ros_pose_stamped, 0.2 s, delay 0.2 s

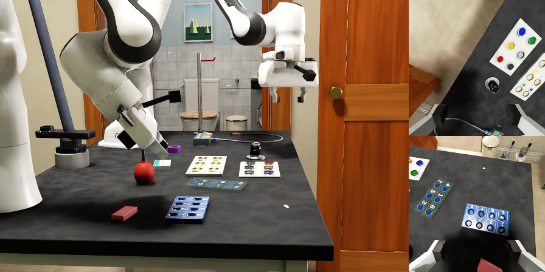R 424 -316 134, 59 23 -78, 37 -93 0, 80. L 625 215 188, 0 -10 -100, -72 -69 7, 80. Camera 797 -1232 334, -29 94 -18, 96 29 -2
right_pose: {position: {x: 0.4238, y: -0.3162, z: 0.1344}, orientation: {x: -0.925, y: -0.177, z: -0.329, w: 0.063}}
right_gripper: {position: 0.0800}
left_pose: {position: {x: 0.6254, y: 0.2151, z: 0.1880}, orientation: {x: 0.920, y: -0.389, z: 0.019, w: 0.046}}
left_gripper: {position: 0.0800}

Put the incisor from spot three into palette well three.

finished: true
